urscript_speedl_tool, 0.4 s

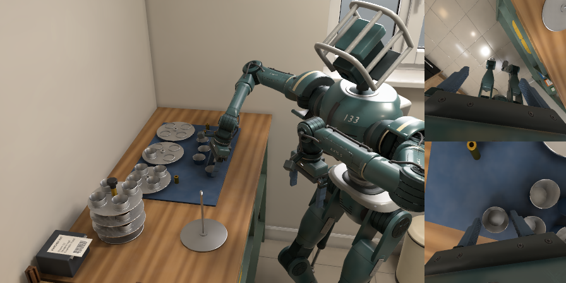R -36 984 1443, -32 94 -7, -24 -1 97, 64. L 245 786 1017, 0 100 0, -46 0 89, 110. Base. Camera 1021, -2 51 86, 100 4 0

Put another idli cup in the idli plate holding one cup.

speedl(in_tool([0.000, 0.001, 0.003, 0.00, 0.00, 0.00]), a=5) # right
rq_move(154) # right
speedl(in_tool([0.000, 0.000, 0.000, 0.00, 0.00, 0.00]), a=5) # left
rq_move(0) # left
set_base([0.000, 0.000, 0.000])
